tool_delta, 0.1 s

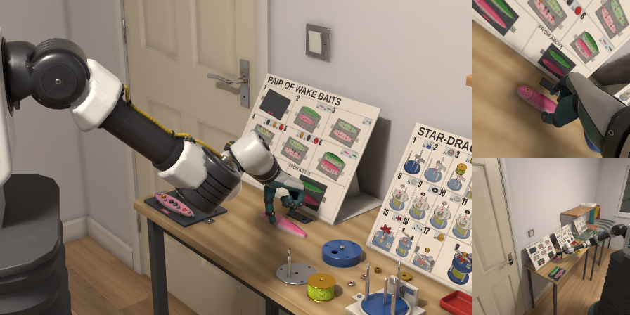R 95 807 1617, 0 100 0, 79 0 62, 28, tips 15 17 124, 15 76 125, 7 43 74, -10 40 66, -21 39 60. Base. Camera 837, -1 38 93, 100 2 0

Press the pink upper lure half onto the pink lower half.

R501500500500500500501t500499500i500500500m500500499r500501499l500500500 B500500500
